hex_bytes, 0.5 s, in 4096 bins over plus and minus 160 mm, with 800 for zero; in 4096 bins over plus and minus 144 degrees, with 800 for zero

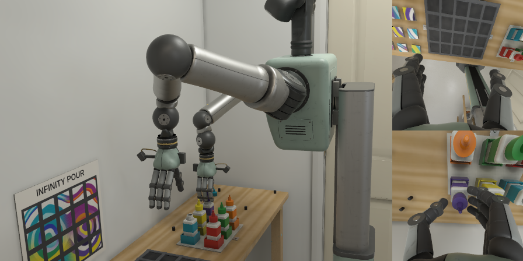R 24 627 1711, 1 100 0, -30 0 -96, 40, tips 0 -29 145, 23 27 147, 0 29 147, -23 27 147. L -95 450 1244, 0 100 0, 37 0 93, 126, tips 0 76 145, 23 -74 147, 0 -74 147, -23 -74 147. Base. Camera 1575, -1 20 98, 100 4 0

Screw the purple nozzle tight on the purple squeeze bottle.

7E08097FA8037FE487B00800800800800800800800800800800800800800800800800800800000800800800800800800800800800800800800800800800
